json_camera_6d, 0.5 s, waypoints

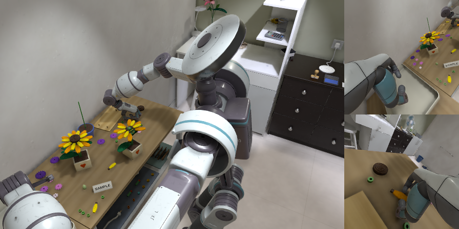R -279 39 1934, 4 77 64, 100 -6 1, 11, tips 24 35 132, 26 79 135, 9 54 89. L -531 328 1039, 0 77 64, 67 47 -57, 14, tips 24 -34 133, 26 -82 135, 9 -54 93. Base. Camera 1271, 0 -77 -64
{"right": {"position": [-0.279, 0.039, 1.934], "rotation": [-0.048, -0.639, 0.768, 0.998, -0.058, 0.014], "gripper": 0.011, "thumb": [0.024, 0.035, 0.132], "index": [0.026, 0.079, 0.135], "middle": [0.009, 0.054, 0.089]}, "left": {"position": [-0.531, 0.328, 1.039], "rotation": [0.740, -0.431, 0.516, 0.672, 0.474, -0.569], "gripper": 0.014, "thumb": [0.024, -0.034, 0.133], "index": [0.026, -0.082, 0.135], "middle": [0.009, -0.054, 0.093]}, "base": [0.000, 0.000, 0.000]}

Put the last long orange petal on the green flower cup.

{"right": {"position": [-0.279, 0.027, 1.923], "rotation": [-0.048, -0.638, 0.768, 0.998, -0.058, 0.014], "gripper": 0.010, "thumb": [0.024, 0.036, 0.133], "index": [0.026, 0.078, 0.135], "middle": [0.009, 0.054, 0.089]}, "left": {"position": [-0.531, 0.327, 1.040], "rotation": [0.740, -0.431, 0.516, 0.672, 0.473, -0.569], "gripper": 0.014, "thumb": [0.024, -0.034, 0.133], "index": [0.026, -0.082, 0.135], "middle": [0.009, -0.054, 0.093]}, "base": [0.000, 0.000, 0.000]}
